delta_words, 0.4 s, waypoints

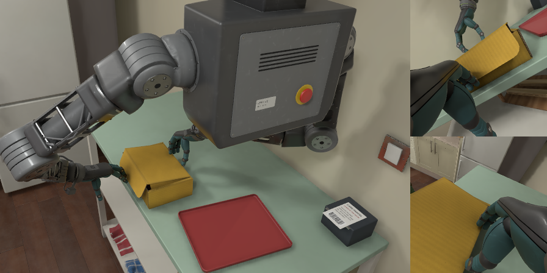R -67 774 1081, -22 97 -12, -55 -2 83, 66, tips 13 6 124, 20 86 125, 4 87 125, -13 88 122. L -287 844 973, 31 93 23, -74 38 -55, 89, tips 15 8 124, 21 -97 127, 3 -96 126, -12 -101 122. Base. Camera 865, 2 53 85, 100 -5 0

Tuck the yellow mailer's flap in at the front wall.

R right 1 down 6 near 3 tipaway 0 close 2t503504501i501500500m500500500r500500500 L right 12 up 47 away 6 tipaway 0 open 7t500500500i501495499m502489499r500497499 B500500500
